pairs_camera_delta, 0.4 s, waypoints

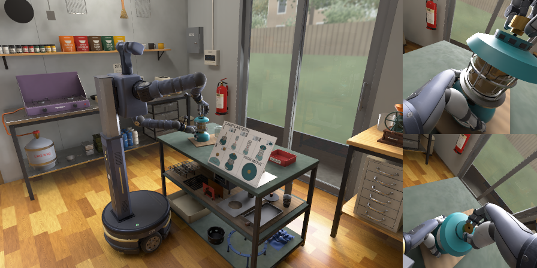R 1 -154 1987, 1 94 34, 53 -29 79, 19, tips 15 30 124, 21 66 126, 3 62 125, -13 57 122, -27 60 110. L -8 7 2053, 78 62 -7, -34 33 -88, 96, tips 16 19 120, 21 -112 121, 5 -113 123, -12 -110 120, -28 -103 103. Base. Camera 1503, -1 -94 -35

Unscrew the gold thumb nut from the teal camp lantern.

R: position x=+0 y=+0 z=+1 rotation rx=-0.4 ry=-25.0 rz=-9.1 grip=-15 thumb thumb_x=+1 thumb_y=+16 thumb_z=-5 index index_x=-1 index_y=-12 index_z=-3 middle middle_x=+0 middle_y=-5 middle_z=-2 ring ring_x=+0 ring_y=-1 ring_z=+0 little little_x=+0 little_y=+0 little_z=+0 | L: position x=+0 y=+1 z=+1 rotation rx=+0.1 ry=+0.0 rz=+0.0 thumb thumb_x=-4 thumb_y=-8 thumb_z=+2 index index_x=-1 index_y=+2 index_z=+1 middle middle_x=+1 middle_y=+8 middle_z=+2 ring ring_x=+1 ring_y=+4 ring_z=+1 little little_x=+0 little_y=-1 little_z=-1 | base forward=+0 left=+0 turn_left=+0.0
